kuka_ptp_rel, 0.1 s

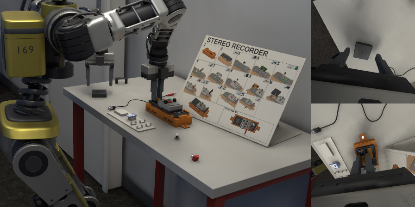R joints 107 -13 -125 80 -63 58 155, 394 97 62, 0 0 -100, 97 24 0, 13. L joints 104 100 -125 137 -104 76 -64, 243 343 50, -2 -6 -100, 98 -21 0, 76. Torso joints 391. Base. Camera -181 -1461 615, 32 89 -33, 94 -33 4

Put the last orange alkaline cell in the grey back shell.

R: PTP_REL {A1 -0.13, A2 0.01, A3 -0.15, A4 0.06, A5 -0.12, A6 -0.18, A7 0.05}
R: GRIP(6.8)
L: PTP_REL {A1 -0.97, A2 -0.98, A3 -1.01, A4 -0.18, A5 -1.26, A6 -1.64, A7 0.79}
